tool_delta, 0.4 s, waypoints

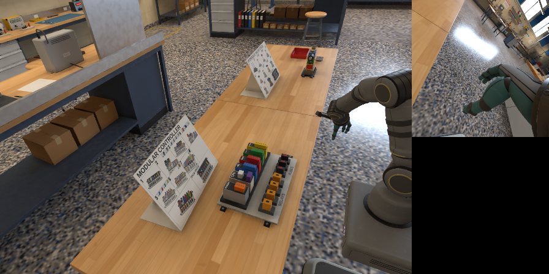R 555 734 951, 1 100 4, 82 -3 58, 66, tips 13 0 104, 17 78 105, 3 78 105. Base. Camera 889, -4 60 80, 100 7 0

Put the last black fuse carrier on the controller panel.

R449586469499498526501t500500500i500501500m500500500 B500500500
